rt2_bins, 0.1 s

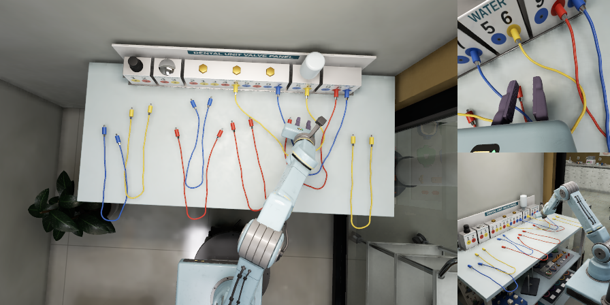R 713 -225 80, 74 -20 -64, -27 -96 -1, 25. Base. Camera 494 35 1264, 9 1 -100, 5 -100 0

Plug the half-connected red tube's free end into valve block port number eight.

0 121 137 123 128 129 134 165 128 128 128
